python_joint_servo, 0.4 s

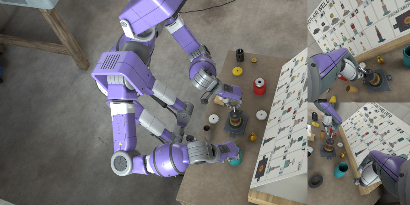R joints 42 57 -8 109 77 -74 -24, 472 -293 183, 1 0 -100, 71 71 0, 13, tips 15 27 124, 15 67 126, 6 43 74, -10 40 66. L joints 51 -1 -54 114 -18 -114 61, 429 -41 141, 3 1 -100, -96 -28 -3, 1, tips 15 -36 124, 16 -57 125, 6 -45 62, -10 -43 56. Torso joints 432. Base. Camera 709 -817 1527, -38 42 -82, 91 35 -23
right.servo_j([0.730, 0.998, -0.138, 1.898, 1.340, -1.298, -0.411])
right.gripper.move(0.013)
right.move_thumb(0.015, 0.027, 0.124)
right.move_index(0.015, 0.067, 0.126)
right.move_middle(0.006, 0.043, 0.074)
right.move_ring(-0.010, 0.040, 0.066)
left.servo_j([0.887, -0.016, -0.949, 1.982, -0.323, -1.995, 1.056])
left.gripper.move(0.001)
left.move_thumb(0.015, -0.036, 0.124)
left.move_index(0.016, -0.057, 0.125)
left.move_middle(0.006, -0.045, 0.062)
left.move_ring(-0.010, -0.043, 0.056)
torso.move(0.432)
base.move(0.000, 0.000, 0.000)

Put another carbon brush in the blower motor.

right.gripper.move(0.014)
right.move_thumb(0.015, 0.026, 0.125)
right.move_middle(0.006, 0.044, 0.074)
left.servo_j([0.872, -0.007, -0.941, 1.966, -0.315, -1.967, 1.060])
left.gripper.move(0.000)
left.move_thumb(0.017, -0.049, 0.120)
left.move_index(0.018, -0.045, 0.121)
left.move_ring(-0.010, -0.042, 0.056)
